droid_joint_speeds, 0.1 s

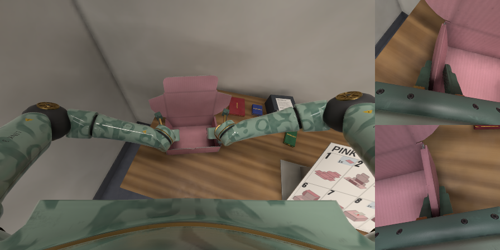R joints 74 29 -121 99 42 -66 120, 458 -135 828, 51 4 -86, 7 -100 0, 9. L joints 67 24 -112 101 46 -85 132, 439 92 843, 54 3 -84, 7 -100 2, 25. Torso joints 413. Base. Head 0 57. Camera 109 0 1437, 54 0 -84, 0 -100 0

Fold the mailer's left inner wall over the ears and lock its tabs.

[0.00, 0.01, 0.00, 0.01, 0.00, -0.01, 0.01, 0.94, -0.05, 0.03, -0.02, -0.04, -0.08, 0.09, -0.03, 0.85, 0.000, 0.000, 0.000, 0.00, 0.00, 0.00]
